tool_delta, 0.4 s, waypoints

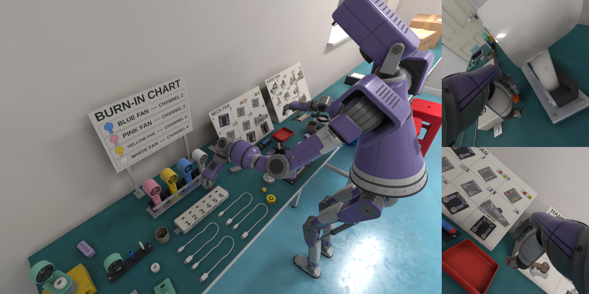R 380 777 1173, -30 91 28, -74 -41 53, 45, tips 15 17 124, 24 77 125, 6 77 125, -10 40 66. L -92 873 743, -1 100 -1, 72 1 70, 30, tips 15 -24 124, 24 -69 125, 6 -68 123, -10 -40 66. Base. Camera 899, -3 65 76, 100 5 0

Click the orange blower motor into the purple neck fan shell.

R501501500500500500501t500500500i500500500m501500500r500500500 L499503495498500500502t500500500i500500499m501496505r500501500 B500500500
